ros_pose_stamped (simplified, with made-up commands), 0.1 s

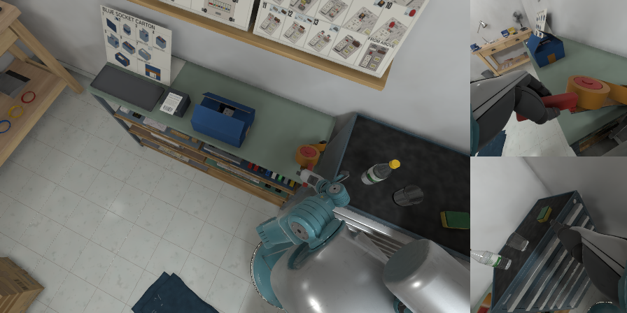R 252 -169 1050, 34 92 -22, 84 -40 -36, 29, tips 55 104 74, 27 143 97, 4 153 102. L 276 347 972, 36 16 -92, 40 -91 1, 16, tips 17 -30 124, 19 -61 126, 5 -60 124. Base. Camera -164 310 2072, 21 27 -94, 77 -64 -1
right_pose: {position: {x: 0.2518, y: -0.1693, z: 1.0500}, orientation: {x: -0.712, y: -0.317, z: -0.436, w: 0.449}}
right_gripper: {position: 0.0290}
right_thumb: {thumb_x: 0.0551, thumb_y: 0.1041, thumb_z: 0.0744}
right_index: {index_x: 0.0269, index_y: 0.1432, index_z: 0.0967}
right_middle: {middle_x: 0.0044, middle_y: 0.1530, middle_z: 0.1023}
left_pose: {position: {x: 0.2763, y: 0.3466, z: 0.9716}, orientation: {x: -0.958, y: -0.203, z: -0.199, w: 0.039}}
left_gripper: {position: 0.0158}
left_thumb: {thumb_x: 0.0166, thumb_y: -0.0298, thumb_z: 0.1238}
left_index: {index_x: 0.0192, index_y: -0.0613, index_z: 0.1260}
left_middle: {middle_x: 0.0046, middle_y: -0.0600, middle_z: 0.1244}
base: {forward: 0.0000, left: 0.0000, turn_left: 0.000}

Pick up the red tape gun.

right_pose: {position: {x: 0.2517, y: -0.1696, z: 1.0500}, orientation: {x: -0.712, y: -0.317, z: -0.436, w: 0.449}}
right_gripper: {position: 0.0286}
right_thumb: {thumb_x: 0.0549, thumb_y: 0.1046, thumb_z: 0.0744}
right_index: {index_x: 0.0270, index_y: 0.1438, index_z: 0.0968}
left_pose: {position: {x: 0.3029, y: 0.3592, z: 1.0153}, orientation: {x: -0.948, y: -0.200, z: -0.244, w: 0.051}}
left_gripper: {position: 0.0008}
left_thumb: {thumb_x: 0.0174, thumb_y: -0.0535, thumb_z: 0.1154}
left_index: {index_x: 0.0196, index_y: -0.0418, index_z: 0.1180}
left_middle: {middle_x: 0.0048, middle_y: -0.0525, middle_z: 0.1215}
